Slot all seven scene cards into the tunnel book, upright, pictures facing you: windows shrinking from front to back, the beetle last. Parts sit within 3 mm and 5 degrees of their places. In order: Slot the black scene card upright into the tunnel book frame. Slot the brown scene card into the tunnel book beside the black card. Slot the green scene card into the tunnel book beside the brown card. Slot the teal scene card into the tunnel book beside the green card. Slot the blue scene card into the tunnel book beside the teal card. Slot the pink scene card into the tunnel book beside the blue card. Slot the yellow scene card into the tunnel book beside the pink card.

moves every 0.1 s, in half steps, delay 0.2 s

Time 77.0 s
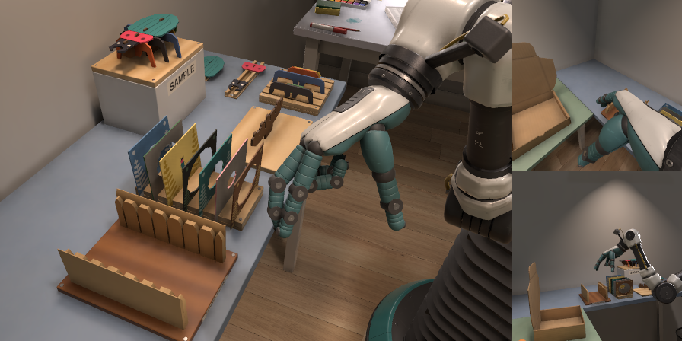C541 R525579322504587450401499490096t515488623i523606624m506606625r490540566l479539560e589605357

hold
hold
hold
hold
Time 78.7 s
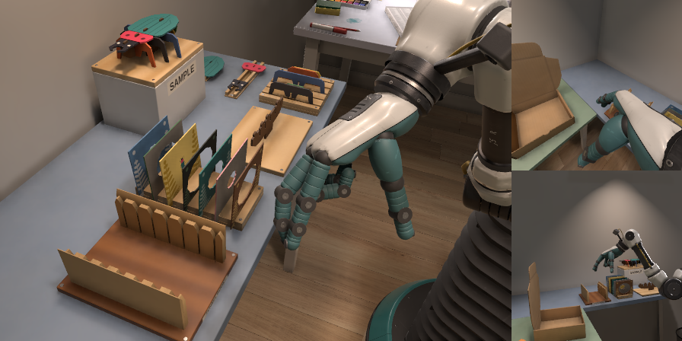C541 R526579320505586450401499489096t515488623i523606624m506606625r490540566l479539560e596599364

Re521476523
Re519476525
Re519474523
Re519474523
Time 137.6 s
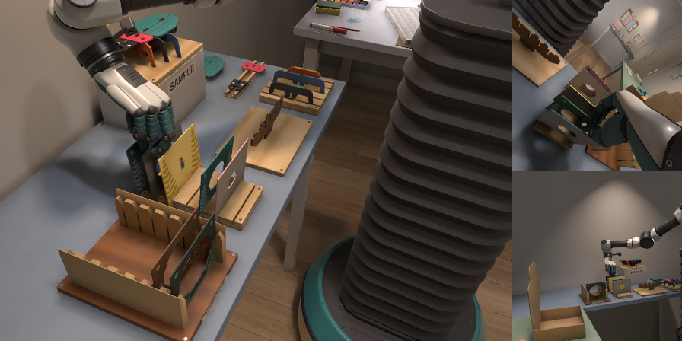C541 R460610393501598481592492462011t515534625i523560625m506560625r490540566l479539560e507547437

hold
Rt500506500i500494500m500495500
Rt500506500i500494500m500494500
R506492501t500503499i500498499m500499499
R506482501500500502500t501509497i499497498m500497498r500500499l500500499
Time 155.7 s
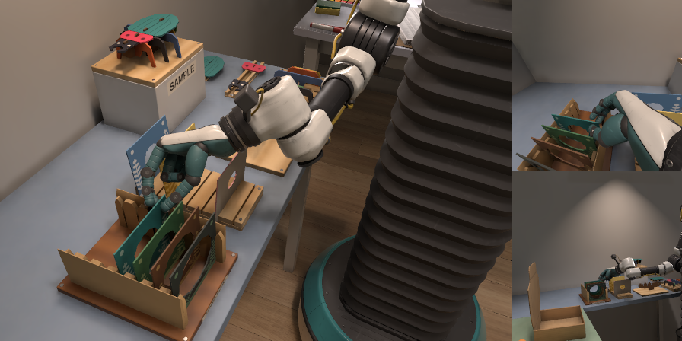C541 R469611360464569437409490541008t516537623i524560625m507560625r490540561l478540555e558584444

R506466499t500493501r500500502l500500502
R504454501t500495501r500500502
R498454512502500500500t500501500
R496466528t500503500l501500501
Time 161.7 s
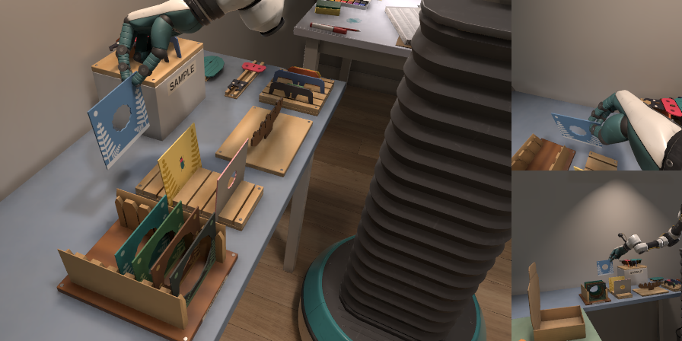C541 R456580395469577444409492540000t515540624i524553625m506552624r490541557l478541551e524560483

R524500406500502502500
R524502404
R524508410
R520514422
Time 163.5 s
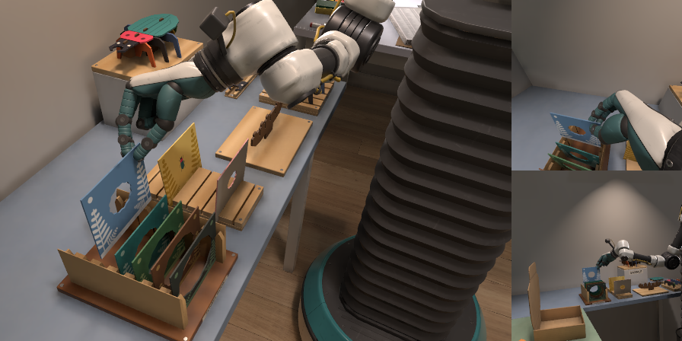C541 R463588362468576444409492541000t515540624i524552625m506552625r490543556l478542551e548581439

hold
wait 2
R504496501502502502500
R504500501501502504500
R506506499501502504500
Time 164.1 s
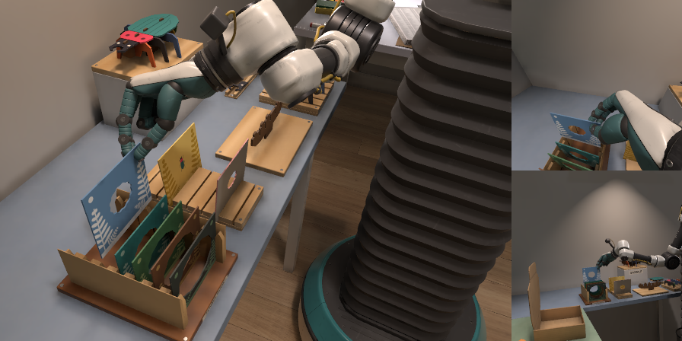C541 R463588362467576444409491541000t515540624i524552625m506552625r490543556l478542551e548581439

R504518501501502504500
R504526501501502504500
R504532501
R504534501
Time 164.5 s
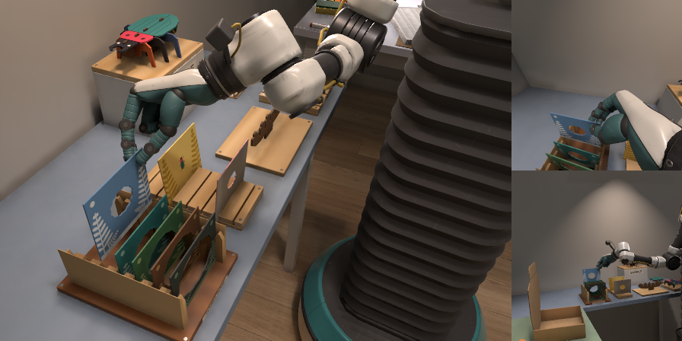C541 R463592362464576446410488543000t515540624i524552625m506552625r490543556l478542551e550581439

R502542500
R502548500
R502552500
R502550500
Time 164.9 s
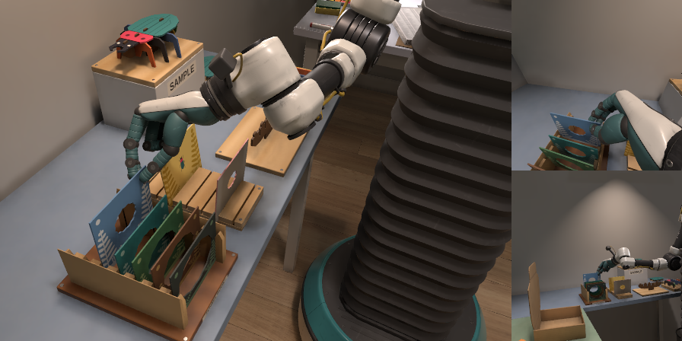C541 R464601362464576446410487543000t515540624i524552625m506552625r490543556l478542551e552582440

R502538500
R502524500
R502510500
hold
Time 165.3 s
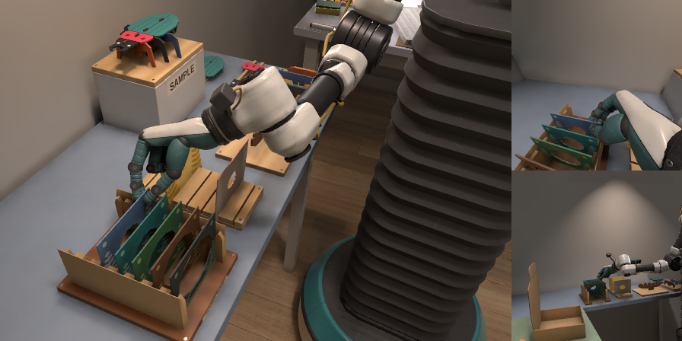C541 R463610362464576446411487543000t515540624i524552625m506552625r490543556l478542551e553583441

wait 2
Rt500507497i499496498m500497498
R500500502t499500500i500499500m500499500
Rt500498500i500502500m500502500
Rt500496500i500504500m500504500
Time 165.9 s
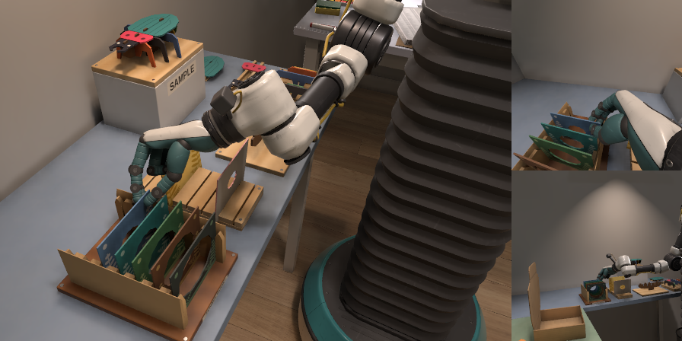C541 R463610362463576446410487543000t515539624i524553625m506552625r490543556l478542551e553583441

Rt500496500i500505500m500505500
hold
Rt499496500
R502492498
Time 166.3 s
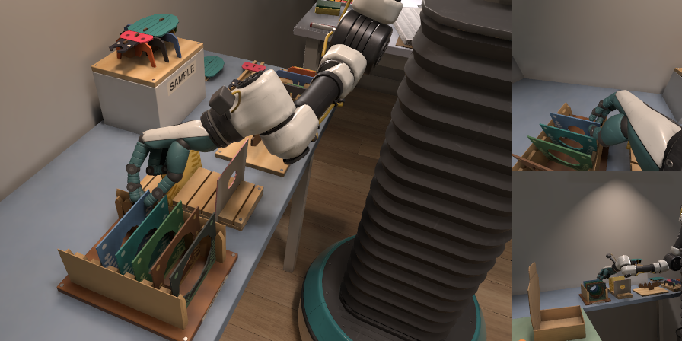C541 R463610363464576446410488543005t516537624i524558625m506557625r490543556l478542551e553583441

R502480498t498495501
R504464499t498495501
R504450501502498500500t499498501i500501500m500502500r500499501l500500501
R506452503504488499500t500501500r500498504l501498503
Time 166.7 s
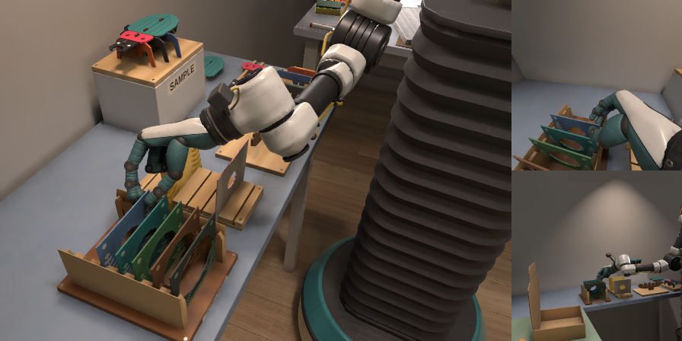C541 R463607362464576446410488543010t515533624i524558625m506557625r490543556l478542551e553582441

R507466507506474497500i500501500m500502500r500499503l501497504
R511484509511458495500i500501500r500499506l500499504
R513488512515442494500l500500503
R517490512519430496500l500500503
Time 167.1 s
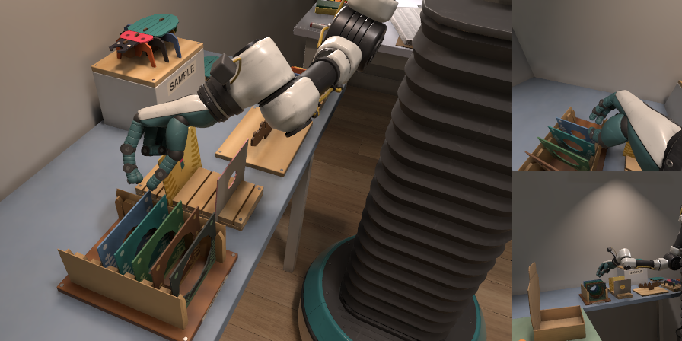C541 R465601363475579444404488526011t515534624i524559625m506560625r490541560l478540555e549582447

R521490513520424499500r500500502
R523492511522424501500r500500502l500500502
R523490509522424503500
R523492509522424505500r500500502l501500501
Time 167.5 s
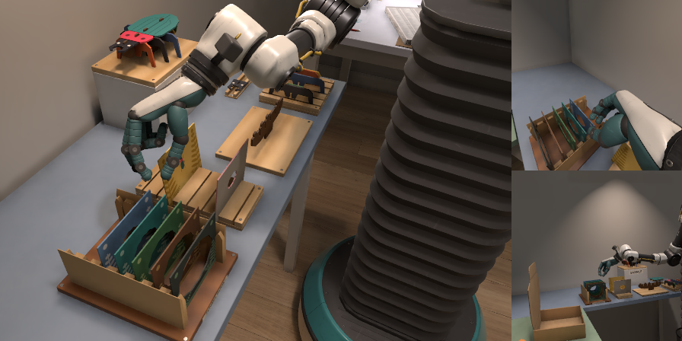C541 R469600366504587451404490474011t515534624i524560625m506560625r490541564l478540558e537576462

R523492509519424507500r500499501
R523492509517426510500l501499501
R523492509515428512500
R525494509514426516500
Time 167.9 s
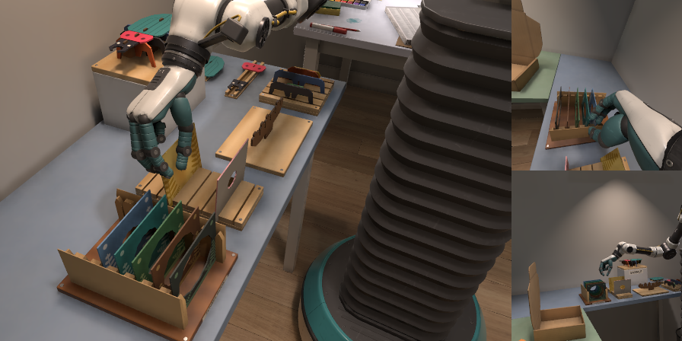C541 R474599369520594471432492427011t515534624i524560625m506560625r490540566l479539559e524566469

R525496507512426518500
R527496508510424519500
R529496510508424519500
R529498512505424521500
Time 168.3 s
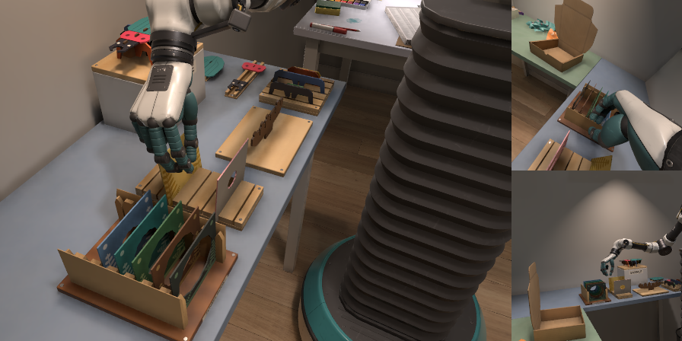C541 R479599371519598490479494402011t515534624i524560625m506560625r490540566l479539560e519561466

R529498512501424520500
R530500514497422520500
R530498514495424522500
R528500516491424521500
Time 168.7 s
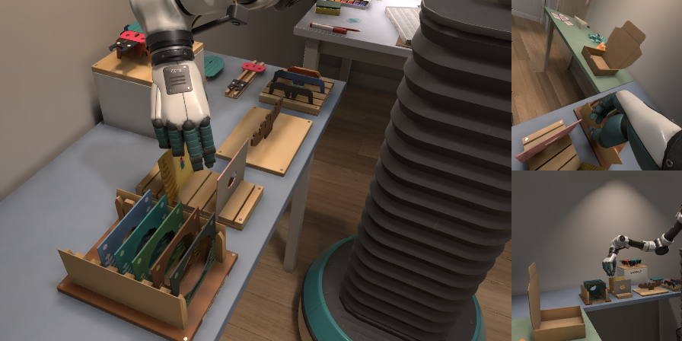C541 R485599374507600499534497406011t515534624i524560625m506560625r490540566l479539560e517561461

R528500516490424519500
R528502516488428515500
R526500513488434513500
R519498510489446511500
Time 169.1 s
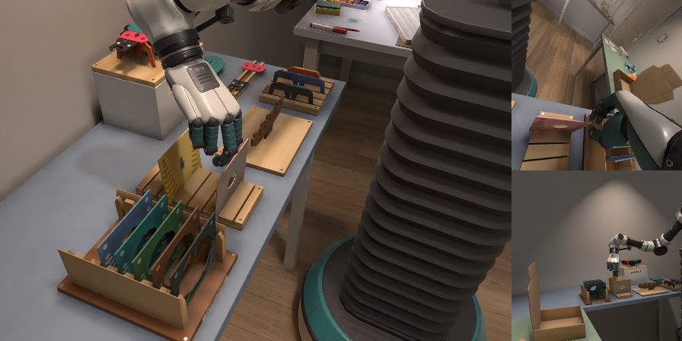C541 R490600377495600492577498436011t515534624i524560625m506560625r490540566l479539560e517561458

R513498508493464507500
R507498505496480503500
hold
hold
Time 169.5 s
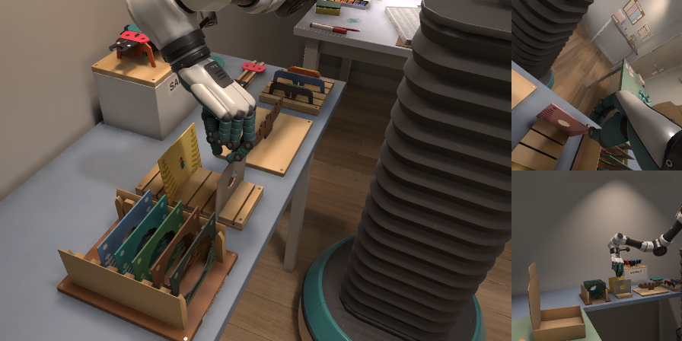C541 R492600379493598484592500461011t515534624i524560625m506560625r490540566l479539560e518562456

hold
R502508498
R500520498
R500530500
R500534500
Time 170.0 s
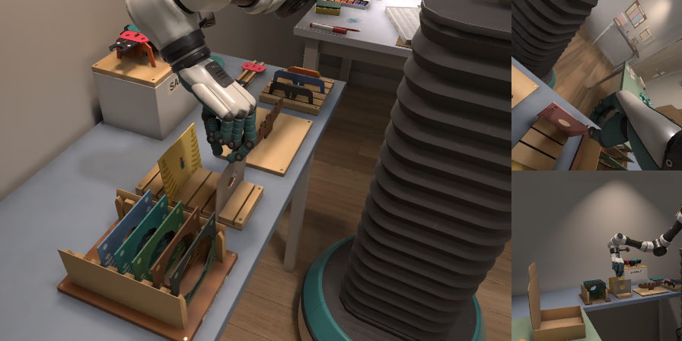C541 R492602379493598484592500461011t515534624i524560625m506560625r490540566l479539560e518563456

R500530500500498500500
R502520500
R502508500
hold
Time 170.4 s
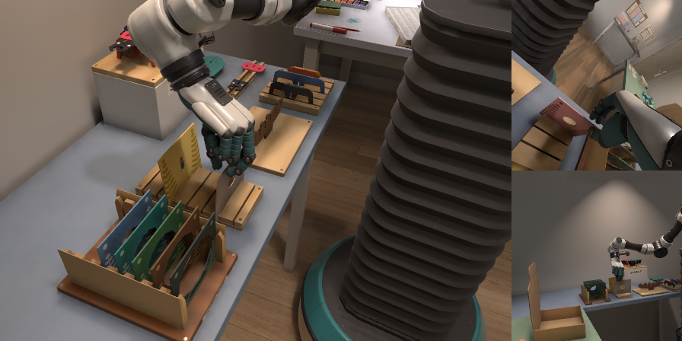C541 R492608379494598484592499462011t515534624i524560625m506560625r490540566l479539560e520565454

R502498500
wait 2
Rt500504500i500495500m500496500
hold
Rt500504500i500494500m500495500
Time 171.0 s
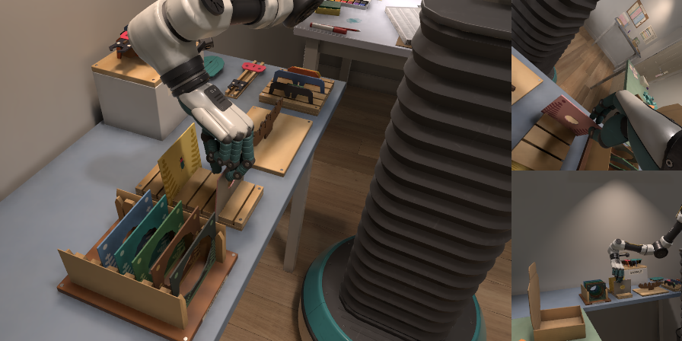C541 R492610379494598484593500462011t515534624i524560625m506560625r490540566l479539560e521565454

Rt500504500i500494500m500495500
Rm500495500
Rt500501500i499498499m500498500
Rt501506497i498497498m500499498r500500499l500500499
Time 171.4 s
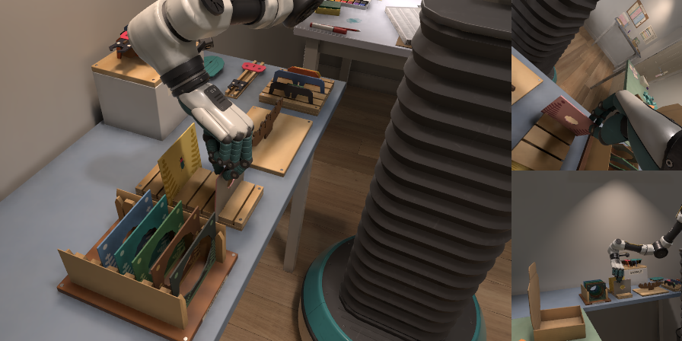C541 R492610379494598484593500462000t515538624i525553626m506554625r490540566l479539560e521565454

Rt502513495i498494497m499496497r500500497l500500497
Rt502517493i498492497m499494496l501500497
Rt502515494r500500497
R502490498r500500497l501501497
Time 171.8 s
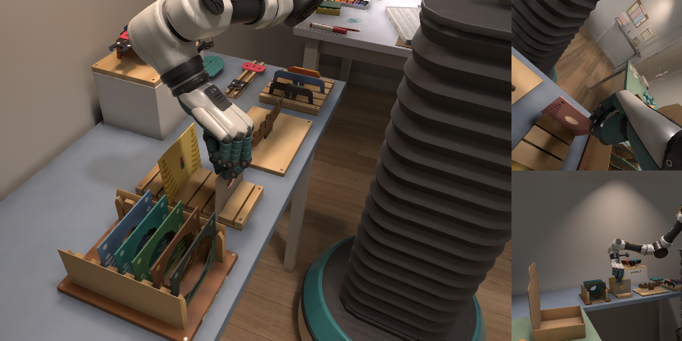C541 R492610379494598484593500462000t515539624i524552625m506553624r490540565l479539559e521565454

R502478498r500500497
R499458492r500500497l500500498
R494434483r500500497l500500498
R490416470
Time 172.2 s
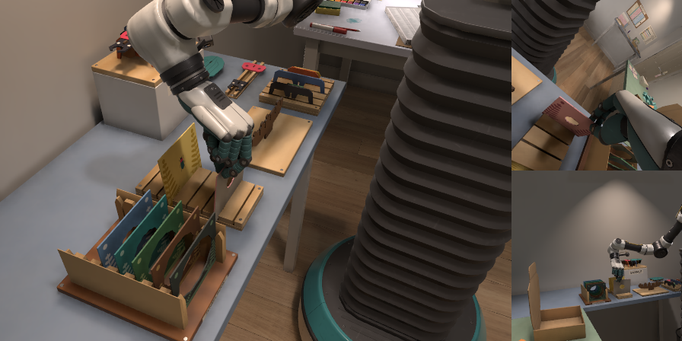C541 R492607378494598484593500462000t515540623i524552625m506553624r490540561l479540555e520564454

R487410462
R484410454500502500500t501514495i498492497r499501498l500501498
R482416453500506500500
R479430457500518500500
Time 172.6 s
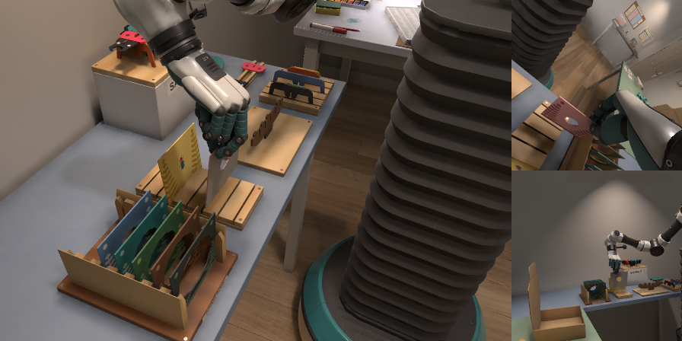C541 R489591372494598484593500462000t515540623i524552625m506553624r491540558l479540553e515559445

R478450467500536500500r500502499l500501499
R478470479500554500500
R479484489498568500500
R478494495498576500500
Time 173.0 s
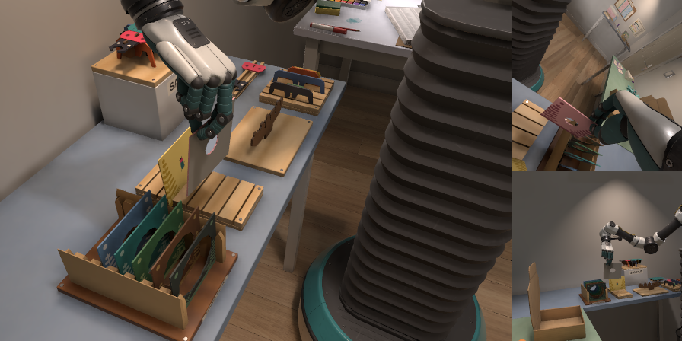C541 R484579364491599485584499446000t515540623i524552625m506553624r490541556l478541551e513556440

R478496497498580500500
R478498495498580500500
R479498493496582499500
R477498493496580499500
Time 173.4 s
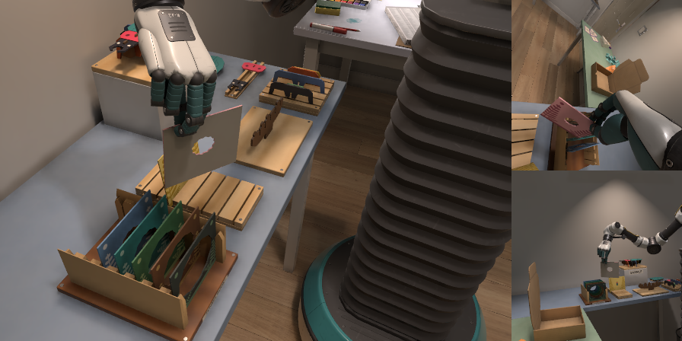C541 R479578363485599491544499410000t515540623i524552625m506553624r490542556l478541551e515559449

R476498495498580500500
R476498495498580502500
R477498493498582502500
R477498493498582502500
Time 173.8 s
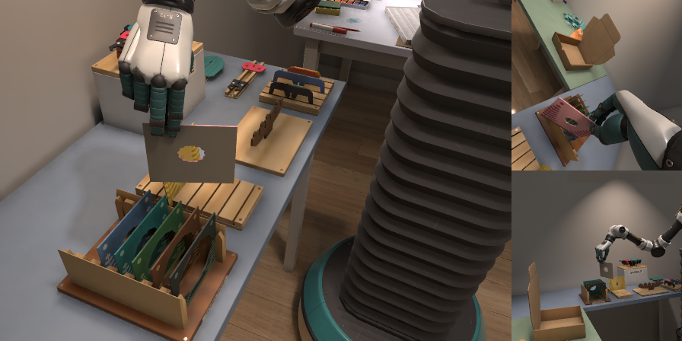C541 R473578362483599498489496401000t515540623i524552625m506553624r490542556l478541551e522566446

R476498495500582502500
R476500495500582502500
R476500495500582502500
R476500495502580502500
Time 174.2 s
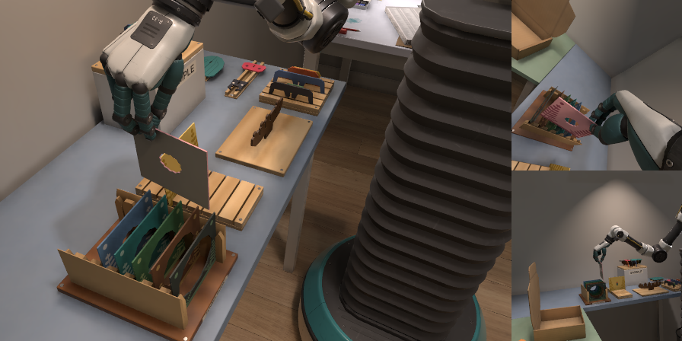C541 R467578361484598506436494424000t515540623i524552625m506553624r490542556l478541551e532571430

R476498495502580502500
R476498495501580504500
R476498495501582504500
R476500495502576502500
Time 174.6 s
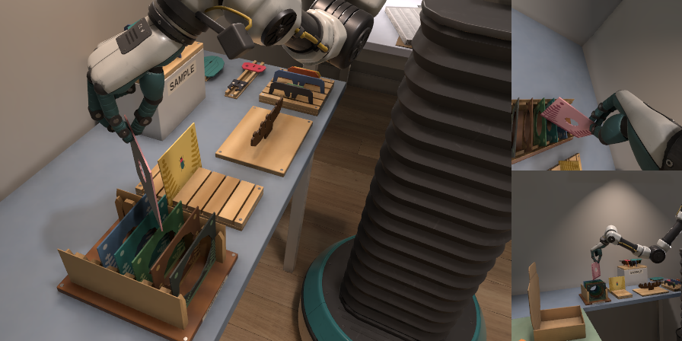C541 R462578360489598514405493471000t515540623i524552625m506553624r490542556l478541551e537566414

R478506495502568502500
R486518498502552502500
R494530501500534502500
R498532502500518502500
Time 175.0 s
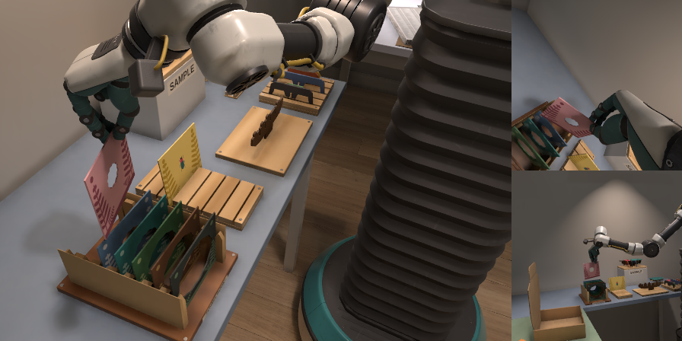C541 R457580359496598519403491522000t515540623i524552625m506553624r490542556l478541551e535555402

R500524502
R502512500
R504504501m500495498r500501500
hold
